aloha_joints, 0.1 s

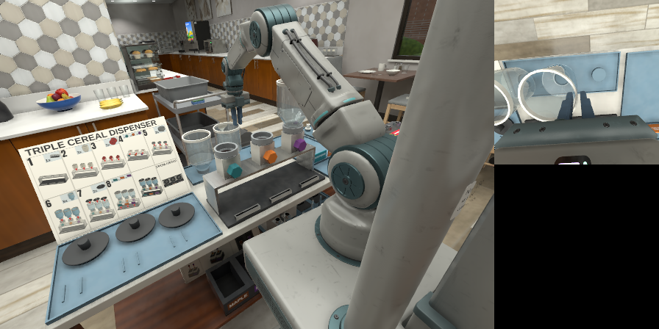R joints 0 48 -7 65 6 67 -12, 702 -34 180, 0 1 -100, 8 -100 -1, 14. Torso joints 527. Base. Camera -144 337 502, 78 -37 -50, -46 -88 -7
[-0.009, 0.834, -0.124, 1.142, 0.112, 1.171, -0.203, 0.12, 0.527, 0.000, 0.000, 0.000]

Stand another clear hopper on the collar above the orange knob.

[-0.014, 0.853, -0.126, 1.166, 0.107, 1.128, -0.199, 0.12, 0.527, 0.000, 0.000, 0.000]
